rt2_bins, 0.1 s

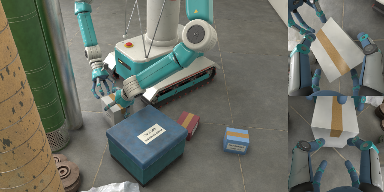R 387 54 90, 17 74 -65, 78 -50 -37, 66, tips 0 -40 123, 40 0 123, 0 40 123, -40 0 123. L 389 186 119, -3 -61 -79, -100 6 -1, 118, tips 0 66 125, 63 0 125, 0 -65 126, -63 0 125. Camera 824 950 840, -47 -63 -61, -80 60 0

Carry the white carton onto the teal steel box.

0 128 129 127 128 128 128 121 128 128 128 128 128 128 128 128 128 128 128 128 128 128 126 128 129 129 26 128 124 129 121 128 130 128 134 130 135 128 130
